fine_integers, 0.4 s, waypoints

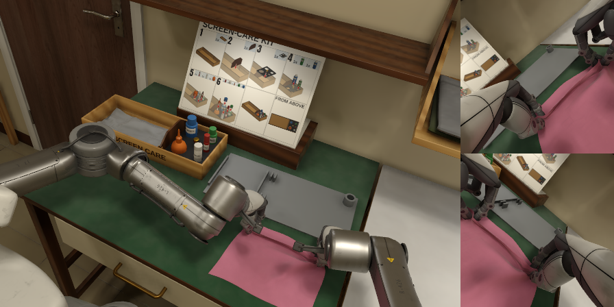R 536 -493 17, 2 0 -100, 100 6 2, 0, tips 18 45 133, 26 60 135, 7 59 134, -11 46 61. L 551 -298 17, 2 -1 -100, -97 23 -2, 0, tips 17 -44 133, 25 -59 135, 6 -58 134, -11 -46 61. Base. Camera -63 -428 800, 72 24 -65, 39 -92 9
53614,-49282,1694,21405,22800,156,0,1770,4464,13268,2574,5990,13498,709,5917,13413,-1094,4649,6119,55110,-29826,1674,-19422,24560,-255,0,1750,-4369,13320,2494,-5875,13504,609,-5828,13408,-1083,-4603,6114,0,0,0

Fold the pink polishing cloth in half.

53356,-49294,3612,21408,22804,137,0,1767,5297,12967,2421,5433,13293,642,5478,13231,-1091,4657,6104,54829,-29867,3666,-19359,24506,-270,0,1842,-5431,12933,2402,-5335,13300,591,-5476,13251,-1084,-4704,6025,11,-32,-1
